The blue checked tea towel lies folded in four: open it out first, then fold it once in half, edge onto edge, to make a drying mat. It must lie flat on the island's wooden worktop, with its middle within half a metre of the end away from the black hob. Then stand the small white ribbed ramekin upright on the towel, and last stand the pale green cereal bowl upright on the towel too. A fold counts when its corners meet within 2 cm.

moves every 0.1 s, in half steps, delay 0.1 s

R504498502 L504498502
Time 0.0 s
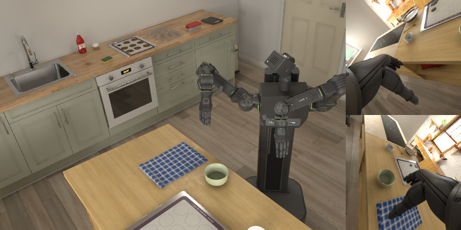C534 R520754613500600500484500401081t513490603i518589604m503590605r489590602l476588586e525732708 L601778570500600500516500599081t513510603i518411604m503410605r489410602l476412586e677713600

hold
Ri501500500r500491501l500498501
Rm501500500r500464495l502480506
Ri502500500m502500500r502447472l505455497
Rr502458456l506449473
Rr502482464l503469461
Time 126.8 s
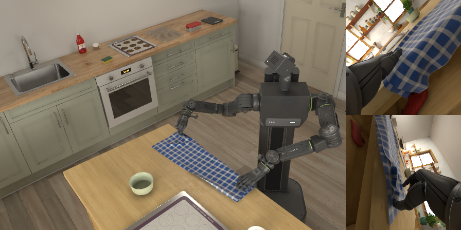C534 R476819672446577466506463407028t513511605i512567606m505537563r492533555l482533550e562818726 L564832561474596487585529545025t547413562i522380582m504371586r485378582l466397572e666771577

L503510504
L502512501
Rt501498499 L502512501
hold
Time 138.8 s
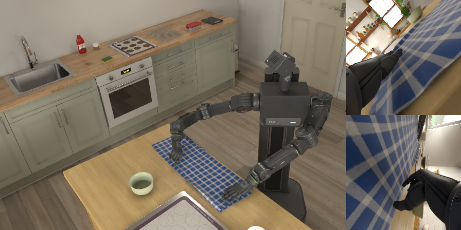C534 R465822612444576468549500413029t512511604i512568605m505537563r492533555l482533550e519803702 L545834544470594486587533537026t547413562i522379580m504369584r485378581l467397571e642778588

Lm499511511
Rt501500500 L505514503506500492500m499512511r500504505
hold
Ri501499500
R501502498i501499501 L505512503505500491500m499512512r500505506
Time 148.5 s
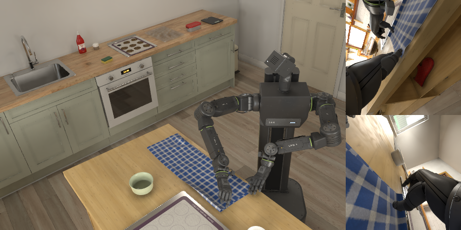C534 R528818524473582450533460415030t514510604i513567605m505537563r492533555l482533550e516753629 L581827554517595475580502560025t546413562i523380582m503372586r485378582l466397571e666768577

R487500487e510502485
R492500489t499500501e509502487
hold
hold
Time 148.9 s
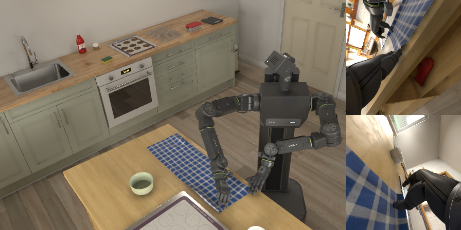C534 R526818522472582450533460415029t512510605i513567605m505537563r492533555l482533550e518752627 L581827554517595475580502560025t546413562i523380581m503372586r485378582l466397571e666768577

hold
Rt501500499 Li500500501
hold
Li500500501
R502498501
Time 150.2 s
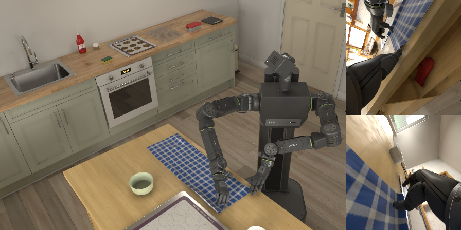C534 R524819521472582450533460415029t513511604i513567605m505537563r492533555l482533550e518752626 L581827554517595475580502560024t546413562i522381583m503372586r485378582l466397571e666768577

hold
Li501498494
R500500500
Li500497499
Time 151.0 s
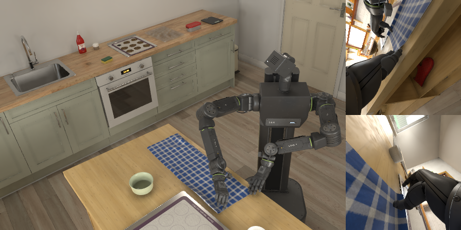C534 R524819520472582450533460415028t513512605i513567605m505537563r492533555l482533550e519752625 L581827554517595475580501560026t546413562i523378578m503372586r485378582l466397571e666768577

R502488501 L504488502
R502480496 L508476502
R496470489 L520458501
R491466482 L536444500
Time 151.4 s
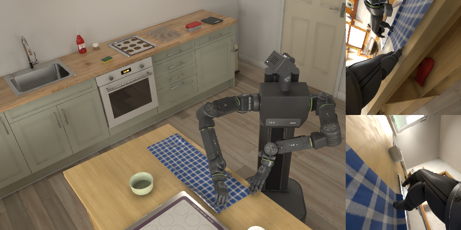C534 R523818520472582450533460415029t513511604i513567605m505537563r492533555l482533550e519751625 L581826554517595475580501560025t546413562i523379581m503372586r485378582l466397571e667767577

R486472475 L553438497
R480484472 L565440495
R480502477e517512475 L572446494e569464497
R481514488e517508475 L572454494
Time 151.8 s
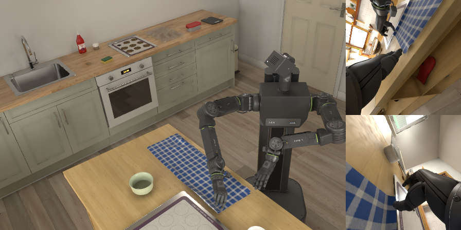C534 R521814516472582450533460415029t513511604i513567605m505537563r492533555l482533550e521750623 L587817554516595475580502560025t546413562i523379581m503372586r485378582l466397571e674762576

R484520505e510504485 L571462493502498501500
R483520521e497504501 L568468494503494504500
R476516535e483506521 L565474495504490506500
R467510548e470508537 L565478495504488509500
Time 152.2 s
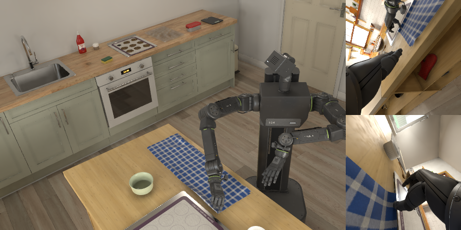C534 R518816516472582450533460415029t513511604i513567605m505537563r492533555l482533550e522751621 L598811552516596475580502560025t546413562i523379581m503372586r485378582l466397571e685758576

R460504561e460508552 L565480495506484510500
R455500567e455512562 L565482495506484510500
R453500571e457510568 L565482495507482513500
R453498571 L565484495507482513500
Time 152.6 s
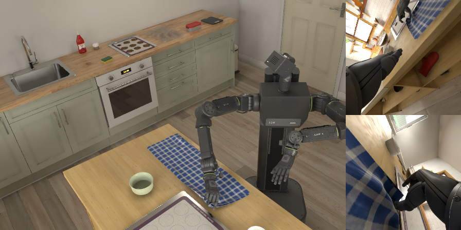C534 R512818524472582450533460415029t513511604i513567605m505537563r492533555l482533550e516752629 L608808551513597479575504566025t546413562i523379581m503372586r485378582l466397571e696757577

R452498572 L565484495507480513500
R452498572 L565484495507480513500
R452498572 L565484495507480513500
R452498572 L565484495507482513500
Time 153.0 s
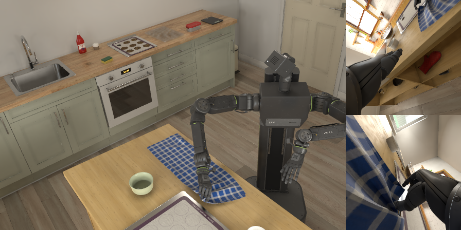C534 R504818535472582450533460415029t513511604i513567605m505537563r492533555l482533550e510754641 L618805550508598484567507574025t546413562i523379581m503372586r485378582l466397571e706757579

R453498571 L565484495507482513500
R453498571t500500501 L565484495507482513500
R453496571 L565484495507480513500
R453494571 L564484494507482513500e554500530
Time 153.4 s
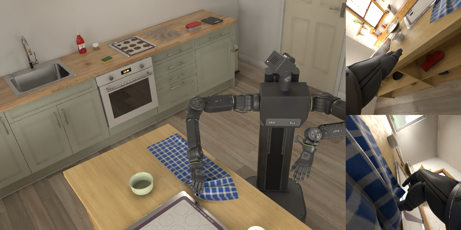C534 R496818546472582450533460415029t513511604i513567605m505537563r492533555l482533550e505759654 L627803549502599488559508580025t546413562i523379581m503372586r485378582l466397571e716759583

R454486569 L556484495505484512500
R459476564 L547488497504488509500
R468462555 L534492499504490506500
R475456546
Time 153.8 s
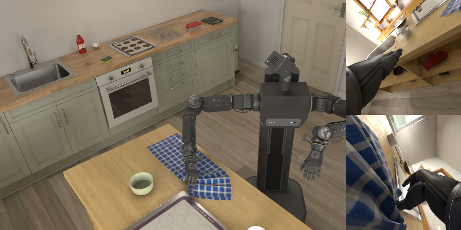C534 R488817556472582450534460415029t513511605i513567605m505537563r492533555l482533550e503766667 L636801548497600491551509586025t546413562i523379581m503372586r485378582l466397571e724759588

R482458536 L511496501
R486464527 L506498501
hold
hold
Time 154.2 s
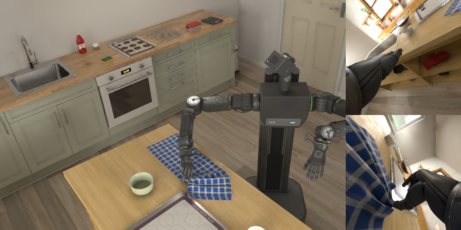C534 R485811562472582450534460415029t513511605i513567605m505537563r492533555l482533550e503772675 L638800548495600492549509587025t546413562i523379581m503372586r485378582l466397571e726759589

hold
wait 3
R503496504
hold
R504496504
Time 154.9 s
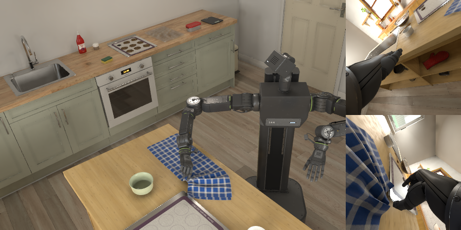C534 R484809563472582450533460415029t513511605i513567605m505537563r492533555l482533550e503773676 L638800548495600492549509587025t546413562i523379581m503372586r485378582l466397571e726759589

hold
hold
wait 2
R504496502498500499500
R504492500496498500500
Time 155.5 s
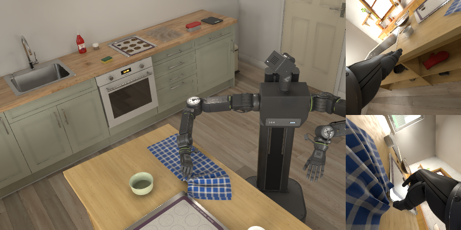C534 R484809563472582450533460415029t513511605i513567605m505537563r492533555l482533550e503773677 L638800548495600492549509587025t546413562i523379581m503372586r485378582l466397571e726759589

R506486496491498500500
R506478492485496499500
R507470486477496497500
R505462482470498498500e503514499
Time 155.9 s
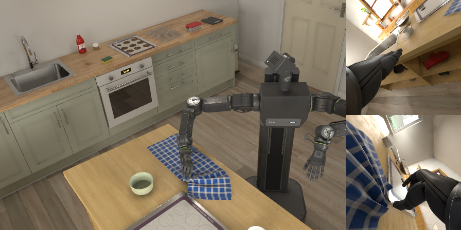C534 R485807563473580447534456417029t513511605i513567605m505537563r492533555l482533550e503774677 L638800548495600492549509587025t546413562i523379581m503372586r485378582l466397571e726759589

R502456479462504499500
R496454478461510498500
R488456474462516499500e503530490
R481464475467522499500e502526487
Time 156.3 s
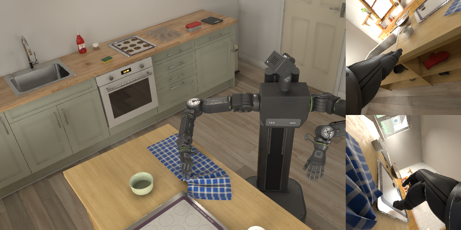C534 R484801559474570433533442426029t513511605i513567605m505537563r492533555l482533550e503777677 L638800548495600492549509587025t546413562i523379581m503372586r485378582l466397571e726759589

R478478473476528499500e502524479
R480496474487530498500e502526474
R487512473501530498500e503528468
R500528473515524496500e503524463
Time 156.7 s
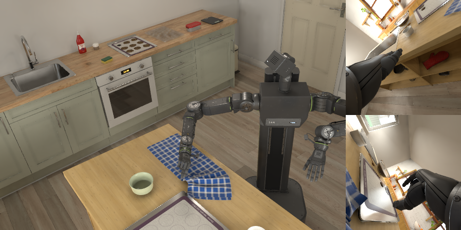C534 R481797554465559428523431432029t513511605i513567605m505537563r492533555l482533550e504781674 L638800548495600492549509587025t546413562i523379581m503372586r485378582l466397571e726759589

R517540471526516497500e503518459
R535546471533504497500e502512456
R551548474538494497500e502506456
R561542477538486497500
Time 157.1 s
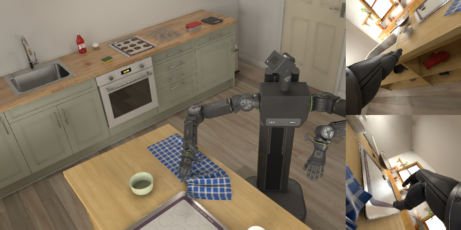C534 R481802549459567438514437423029t513511605i513567605m505537563r492533555l482533550e504784668 L638800548495600492549509587025t546413562i523379581m503372586r485378582l466397571e726759589

R567536482535482497500
R565528486530478499500
R556520490522480500500
R543512495516484499500
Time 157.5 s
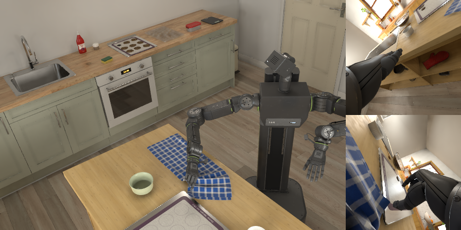C534 R490809546464578449519453414029t513511605i513567605m505537563r492533555l482533550e504784663 L638800548495600492549509587025t546413562i523379581m503372586r485378582l466397571e726759589

R528504498510490498500
hold
R506498501
hold
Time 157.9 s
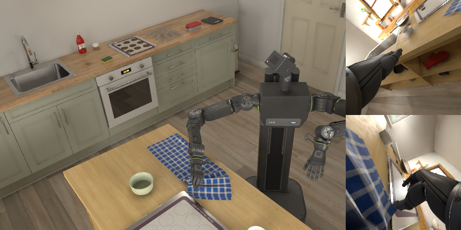C534 R496811545468582452525459412029t513511605i513567605m505537563r492533555l482533550e505784661 L638800548495600492549509587025t546413562i523379581m503372586r485378582l466397571e726759589

hold
hold
R502504501
R502510501
R504516502
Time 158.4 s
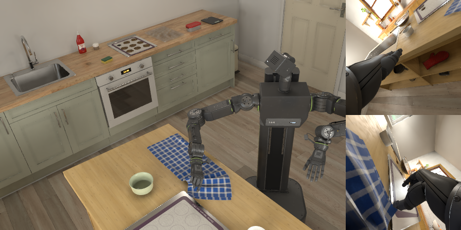C534 R496811545468582453526459412029t513511605i513567605m505537563r492533555l482533550e505784660 L638800548495600492549509587025t546413562i523379581m503372586r485378582l466397571e727759589

R504520502
R504518502
R502516501
R502510501
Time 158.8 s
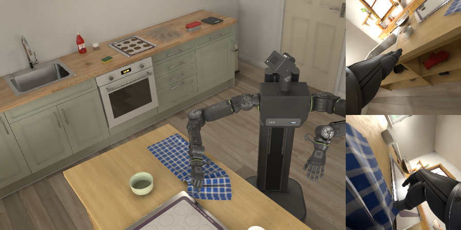C534 R496814545468582453525459412029t513511605i513567605m505537563r492533555l482533550e505785660 L638800548495600492549509587025t546413562i523379581m503372586r485378582l466397571e727759589

hold
hold
hold
hold
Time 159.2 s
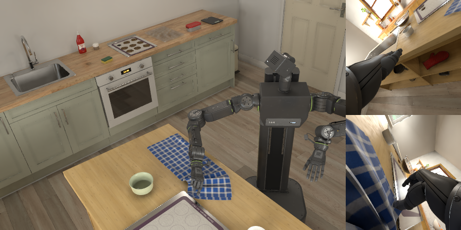C534 R496816545468582453525459412029t513511605i513567605m505537563r492533555l482533550e505786660 L638800548495600492549509587025t546413562i523379581m503372586r485378582l466397571e727759589

R503500504
R503504504
R503508504
R502510501
R502510501
R502510501
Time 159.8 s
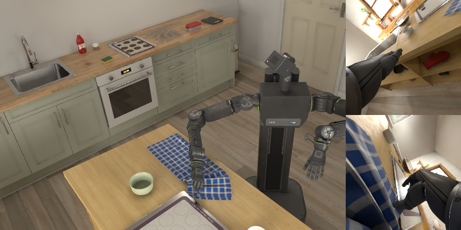C534 R496817545468582453526459412029t513511605i513567605m505537563r492533555l482533550e505786660 L638800548495600492549509587025t546413562i523379581m503372586r485378582l466397571e727759589

R504510502
R504510502
R504512502
R502496501t501499500
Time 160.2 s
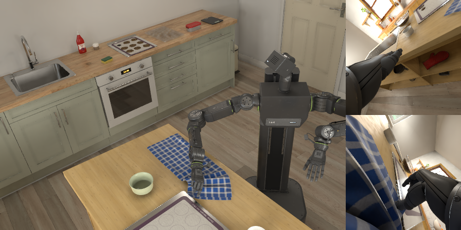C534 R496819545468582452525459412028t511512605i513567605m505537563r492533555l482533550e505787660 L639800548495600492549509587025t546413562i523379581m503372586r485378582l466397571e726759589

Rt503499500
hold
Rt503499499
hold
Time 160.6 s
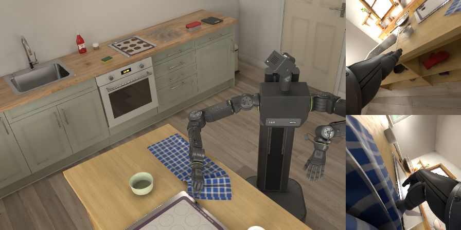C534 R496819545468582453525459412028t512512605i513567605m505537563r492533555l482533550e505787660 L638800548495600492549509587025t546413562i523379581m503372586r485378582l466397571e726759589

Rt502499500
Rt501499500
Rt499500500
Rt499500500
hold
R505500498
R511500492
R517498484
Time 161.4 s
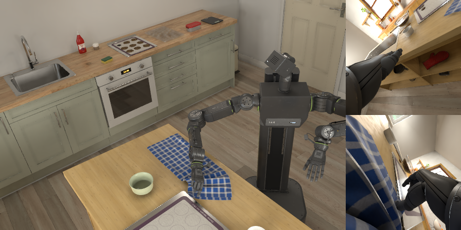C534 R496818545468582453525459412029t513511604i513567605m505537563r492533555l482533550e505787660 L638800548495600492549509587025t546413562i523379581m503372586r485378582l466397571e727759589

R526498475
R535498466
R543498459t501500501
R547498456
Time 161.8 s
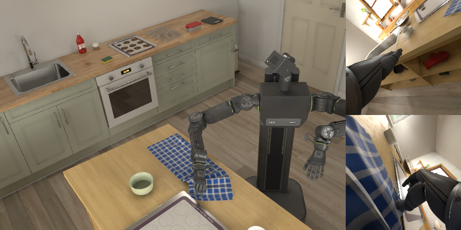C534 R499819541468582453526459412029t512511604i513567605m505537563r492533555l482533550e506789657 L638800548495600492549509587025t546413562i523379581m503372586r485378582l466397571e726759589

R549498455
R549498455499500502500
R551498456
R550498458
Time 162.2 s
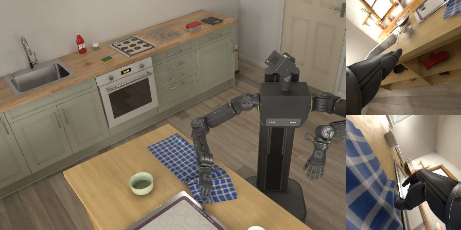C534 R506819534468582453526459412028t512511605i513567605m505537563r492533555l482533550e510794649 L639800548495600492549509587025t546413562i523379581m503372586r485378582l466397571e726759589

R549498460
R548498463t502499500
R546498467
R544500471
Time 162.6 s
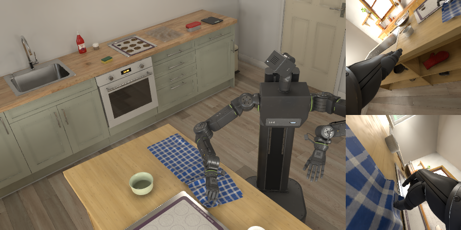C534 R514818527468582453526460412029t512511605i513567605m505537563r492533555l482533550e513798642 L639800548495600492549509587025t546413562i523379581m503372586r485378582l466397571e726759589

R543500472
R539500475
R533498479
R527498482
